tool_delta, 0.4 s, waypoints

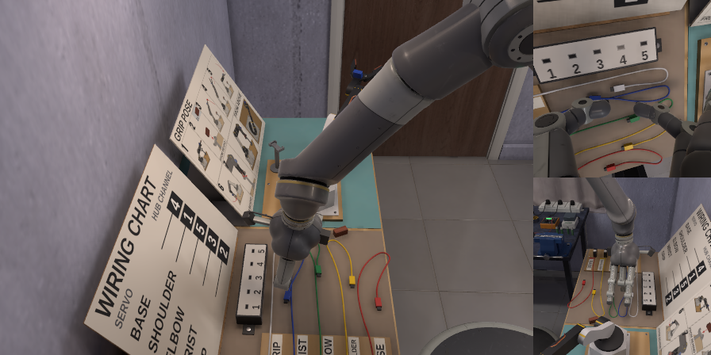R 7 834 661, -9 98 17, 30 -13 95, 32, tips 0 -29 158, 30 125 157, 0 27 160, -30 125 157. Camera 888, -3 66 75, 100 5 0

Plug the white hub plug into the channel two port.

R506491546499500500500t500500499i500500500m500500499r500500500
